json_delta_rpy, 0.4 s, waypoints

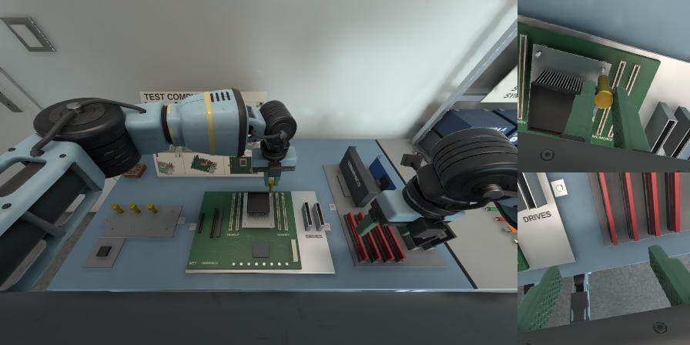R 326 -271 158, 0 0 -100, 1 -100 0, 84. L 496 -38 104, 0 -1 -100, 4 -100 1, 17. Base. Head 0 50. Camera 180 1 526, 64 0 -77, 0 -100 0

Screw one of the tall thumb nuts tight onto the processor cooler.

{"right": {"position": {"x": -0.1, "y": -0.4, "z": -0.2}}, "left": {"position": {"x": -0.3, "y": 1.0, "z": -4.3}, "grip": 0.00}, "base": {"forward": -0.1, "left": -0.1, "turn_left": 0.0}, "head": {"pan": 0.1, "tilt": 0.0}}
